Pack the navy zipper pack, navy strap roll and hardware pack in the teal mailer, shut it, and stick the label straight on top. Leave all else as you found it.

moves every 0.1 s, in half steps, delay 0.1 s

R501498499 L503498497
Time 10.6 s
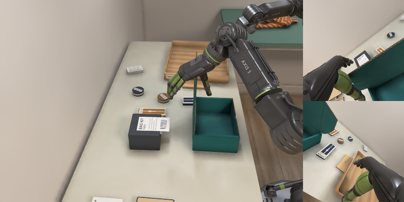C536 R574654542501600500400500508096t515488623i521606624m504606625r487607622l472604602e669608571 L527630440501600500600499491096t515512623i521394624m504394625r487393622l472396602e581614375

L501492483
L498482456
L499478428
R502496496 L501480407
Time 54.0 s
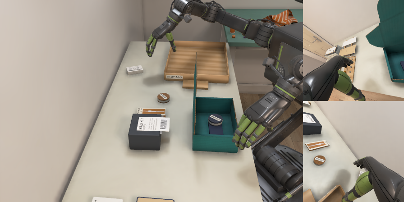C536 R502650554500600500404500471096t515488623i521605624m504606626r488607622l472605602e571628617 L568642404500600500592500540096t515512623i521394624m504394625r487393622l472396602e653630385

R423538555500502500500
R423540555500504500500e488504487
R423542555
R423542552500502503500
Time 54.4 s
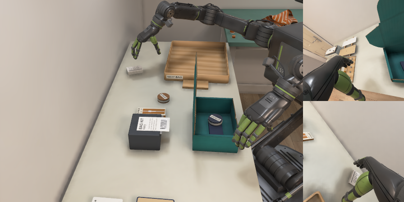C536 R484659567501600500404501473096t515488623i521605624m504606626r488607622l472605602e568630614 L568643404500600500592500540096t515512623i521394624m504394625r487393622l472396602e653630385

R430546548500502503500
R452550531500502503500
R477548513500502503500
R493528504
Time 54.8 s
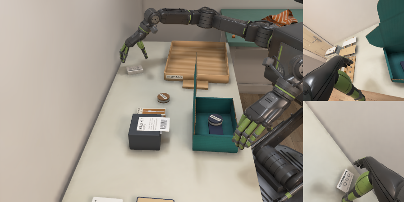C536 R471671576500600500403500474096t515488623i521605624m504606626r488607622l472605602e564633610 L568642404500600500592500540096t515512623i521394624m504394625r487393622l472396602e653630385

hold
R503496497
hold
hold
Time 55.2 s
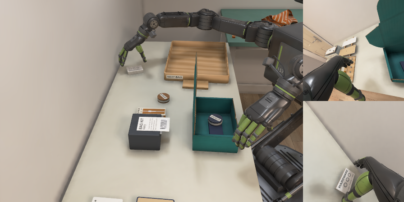C536 R471673576500600500403500474096t515488623i521605624m504606626r488607622l472605602e564634610 L569642404500600500592500540096t515512623i521394624m504394625r487393622l472396602e653630385

hold
R503496497
hold
R503496497
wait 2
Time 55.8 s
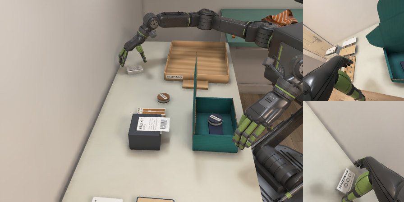C536 R471673576500600500403500474096t515488623i521605624m504606626r488607622l472605602e564634610 L568642404500600500592500540096t515512623i521394624m504394625r487393622l472396602e653630385

hold
R504518499
R504538499
R504542502
R503534500t500504501i500495501m500495500r500495500l500497502
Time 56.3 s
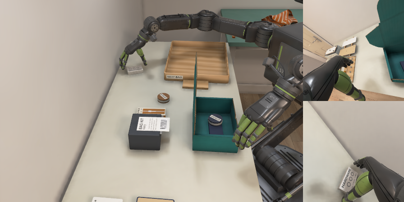C536 R471679576500600500403500474096t515488623i521605624m504606626r488607622l472605602e565635611 L568642404500600500592500540096t515512623i521394624m504394625r487393622l472396602e653630385

R501522499
R501512499t500506502i500493501m500496500r500495500
Rt500508501i500495500m500496500r500495500l500497502
R503498500i500496500m500496500r500495500l500496502
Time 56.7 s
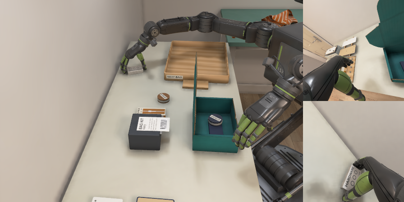C536 R471684576500600500403500474089t515494625i521597626m504601625r488600622l472601604e565637611 L568642404500600500592500540096t515512623i521394624m504394625r487393622l472396602e653630385

Rt500503500i500497500m500495500r500495500
Rt500502500i500496500m500495500r500495500l500498501
Rt500503500i500496500m500495500r500495500l500498501
Ri500496500m500495500r500495500
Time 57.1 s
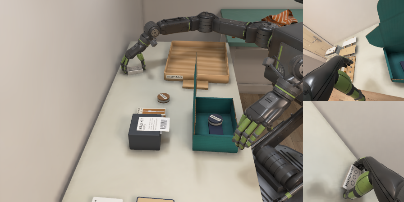C536 R471684576500600500403500474079t515499625i521592626m504594625r488593622l472597606e565637611 L568642404500600500592500540096t515512623i521394624m504394625r487393622l472396602e653630385

Rt500498500i500501500m500495500r500495500l500497501
Rm500495500r499500500l500497501
Rt500499500m500495500r500501500
Rt500502500m500501500r500499500l500495502
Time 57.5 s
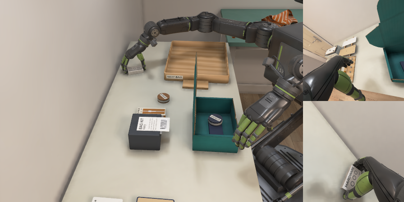C536 R471684576500600500403500474080t515496625i521593626m504590626r487591622l472594607e565637611 L568642404500600500592500540096t515512623i521394624m504394625r487393622l472396602e653630385

Rt500508501i500497500m500500499r500499500
Rt500513501i500494500m500498499r500498500
Rt500513501i500494500m500496499r500498500
Rt500512501i500494500m500494500r500497500l500498500
Ri499493500m500493500
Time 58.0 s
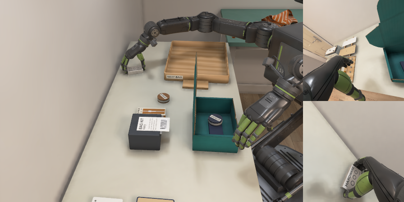C536 R471684576500600500403500474075t516500625i521591625m504591625r487591621l472589609e565637611 L568642404500600500592500540096t515512623i521394624m504394625r487393622l472396602e653630385

hold
Rt499512501m500495500r500497500
Ri500495501
hold
hold
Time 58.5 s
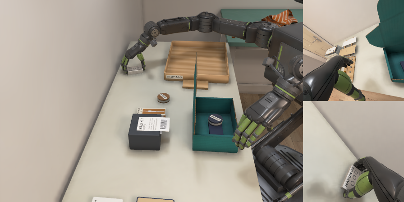C536 R471684576500600500403500474075t515500625i521590626m503590625r487589621l472587609e565637611 L568642404500600500592500540096t515512623i521394624m504394625r487393622l472396602e653630385

hold
R501474499
R501448499e499476496
R501424499500500500500
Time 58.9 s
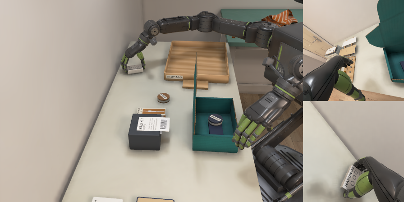C536 R471679576500600500403500474075t515500625i521590626m503590625r487589621l472587609e565635611 L568642404500600500592500540096t515512623i521394624m504394625r487393622l472396602e653630385

R504410499
R510408491
R513414482t498512501m501495500
R510430475
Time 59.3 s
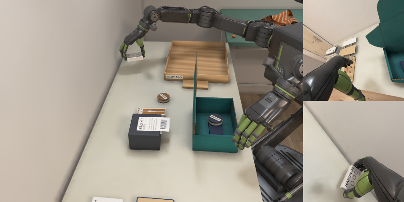C536 R473660574500600500403500475075t515500625i521590626m504590625r487589621l472587609e564629609 L568642404500600500592500540096t515512623i521394624m504394625r487393622l472396602e653630385

R505452473
R504474483
hold
hold
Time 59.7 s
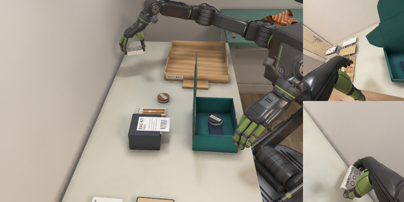C536 R473653570500600500403500475075t514499625i521590626m504590625r487589621l472587609e563627607 L568643404500600500592500540096t515512623i521394624m504394625r487393622l472396602e653630385

hold
hold
hold
B499506496
B497515489
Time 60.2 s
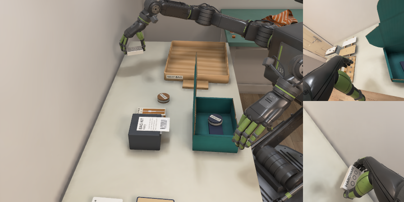C536 R473653570500600500403500475075t514499625i521590626m504590625r487589621l472587609e563627607 L568642404500600500592500540096t515512623i521394624m504394625r487393622l472396602e653630385

B495526481
B494536474
B493545468
B491552463
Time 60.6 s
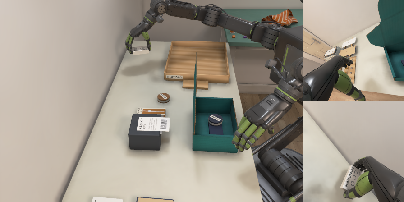C536 R484653572500600500402500481075t514499625i521590626m504590625r487589621l472587609e579626601 L568642399500600500594500534096t515512623i521394624m504394625r487393622l472396602e651630372

B490558458
B490562455
B490564454
Rt500513501m500495500 B490565453
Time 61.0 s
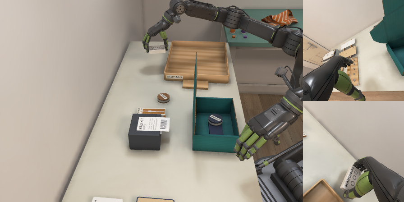C536 R506653571500600500400500494075t514499625i521590626m504590625r487589621l472587609e605627587 L568642389500600500598500521096t515512623i521394624m504394625r487393622l472396602e646630352

B491563454
B491561455
B491556460
B492549465
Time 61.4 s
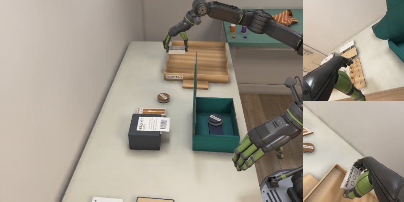C536 R530653567500600500400500508075t515499625i521590626m504590626r487589621l472587609e629627571 L565643379500600500600500507096t515512623i521394624m504394625r487393622l472396602e637630332

B493541470
B494532476
B496522484
B498512492
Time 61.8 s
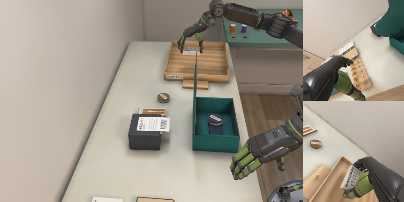C536 R542653564500600500401500516075t515499625i521590626m504590626r487589621l472587609e639627562 L563643373500600500600500499096t515512623i521394624m504394625r487393622l472396602e632630323

hold
hold
hold
hold
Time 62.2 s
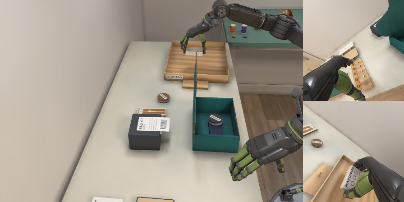C536 R544654564500600500401500517075t515499625i521590626m504590626r487589621l472587609e641627559 L562642373500600500600500498096t515512623i521394624m504394625r487393622l472396602e631630320

hold
hold
hold
hold
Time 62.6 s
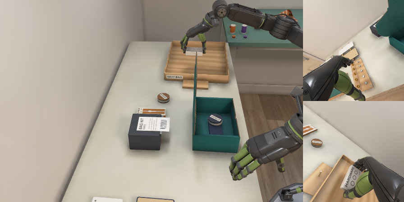C536 R545653563500600500401500517075t515499625i521590626m504590626r487589621l472587609e641627559 L562642372500600500600500498096t515512623i521394624m504394625r487393622l472396602e631630320

R514498474
R529496446
R540496422500498500500
R546496408
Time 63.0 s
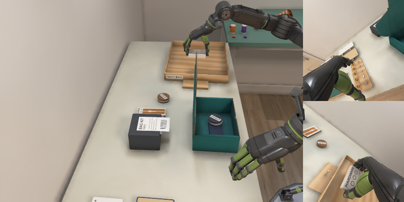C536 R549653556500600500401500517075t515499625i521590626m504590626r487589621l472587609e644627561 L562642372500600500600500498096t515512623i521394624m504394625r487393622l472396602e631630320

R547498400
R544496397500498500500
R538496397e497488497
R533494397500498497500
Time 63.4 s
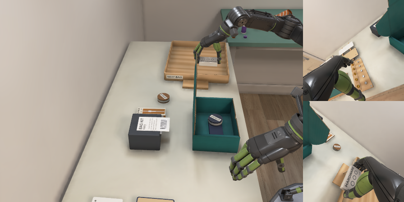C536 R558653534499600500401499516075t515499625i521590626m504590626r487589621l472587609e648628563 L562642372500600500600500498096t515512623i521394624m504394625r487393622l472396602e631630320

R527492394
R521492390499498499500
R516492393
R513492390500498500500e449478463
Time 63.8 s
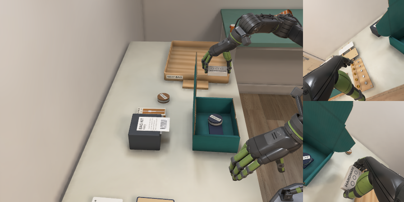C536 R563652511500600500401500515075t515499625i521590626m504590626r487589621l472587609e643625560 L562643372500600500600500498096t515512623i521394624m504394625r487393622l472396602e631630320

R509492391500496500500e444476454
R504492393e441474445
R497494394
R492494391500498500500
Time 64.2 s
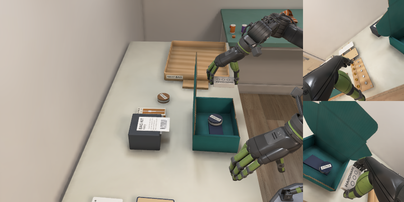C536 R565651484500600500401500513075t515499625i521590626m504590626r487589621l472587609e627619546 L562643372500600500600500498096t515512623i521394624m504394625r487393622l472396602e631630320

R487494392
R484498395
R482502395499498501500e450486413
R481510403e458490416
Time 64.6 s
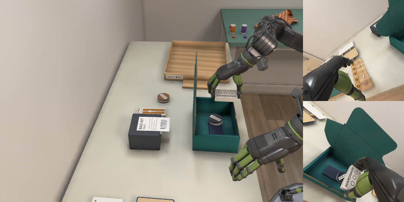C536 R561651460500600500401500512075t515499625i521590626m504590626r487589621l472587609e615615528 L562642372500600500600500498096t515512623i521394624m504394625r487393622l472396602e631630320

R487526433
R494540464500498500500
R499528490
hold
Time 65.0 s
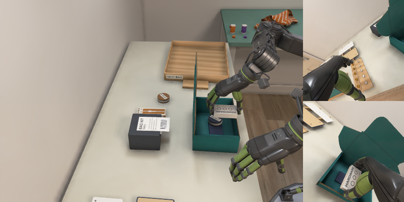C536 R559658450500600501401500511075t515499625i521590626m504590626r487589621l472587609e611617520 L562643372500600500600500498096t515512623i521394624m504394625r487393622l472396602e631630320

hold
hold
hold
hold
R501498504
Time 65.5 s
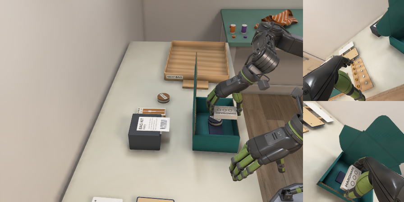C536 R559658450500600500401500511075t515499625i521590626m504590626r487589621l472587609e610618520 L562643372500600500600500498096t515512623i521394624m504394625r487393622l472396602e631630320

R501498507
hold
hold
hold
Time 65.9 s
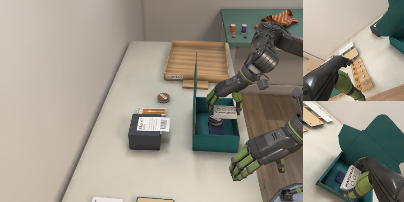C536 R559658451500600500401500511075t515499625i521590626m504590626r487589621l472587609e611618520 L562643372500600500600500498096t515512623i521394624m504394625r487393622l472396602e631630320

R489512502t501512501
R476530503
R474550505
R479562503
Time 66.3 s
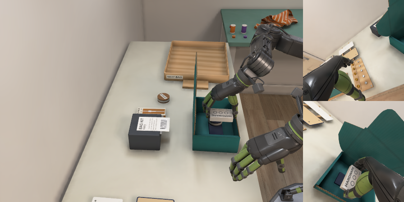C536 R555663451500600500401500510075t516499625i521590626m504589626r487589621l472587609e610620520 L562643372500600500600500498096t515512623i521394624m504394625r487393622l472396602e631630320

R487562504499502501500e496528501
R497556503
R503544503t499512501
R501530501t499509501i500497500m500497500
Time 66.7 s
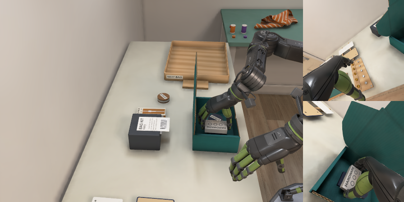C536 R553677451500600500401500511075t516499625i521590626m504589626r487589621l472587609e608628520 L562643372500600500600500498096t515512623i521394624m504394625r487393622l472396602e631630320

R501514501t500503500i500499500m500499500r500499500
Rt500499500i500501500m500501500r500501500l500501500
Rt500497500i500503500m500503500r500504500l500503500
Rt500496500i500505500m500505500r500506500l500504499
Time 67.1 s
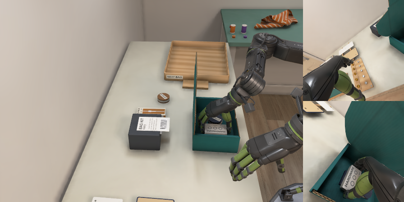C536 R553679451500600500401500511078t516497625i521591626m504591626r487590621l472588609e608629520 L562643372500600500600500498096t515512623i521394624m504394625r487393622l472396602e631630320

Rt500493499i500507500m500511500r500511500l500512495
Rt500496500i500508500r500509500l501508496
hold
Rl500505498
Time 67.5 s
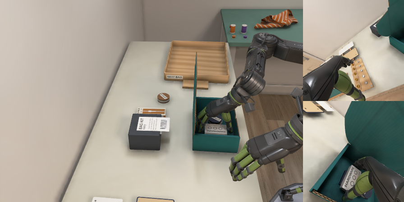C536 R553679451500600500401500511095t516491624i521601626m504602626r487602622l473596606e608629520 L562643372500600500600500498096t515512623i521394624m504394625r487393622l472396602e631630320

hold
Rt499500500
hold
hold
R501470501 L492486524t500489501i500511501m500512500r500512500l500509505
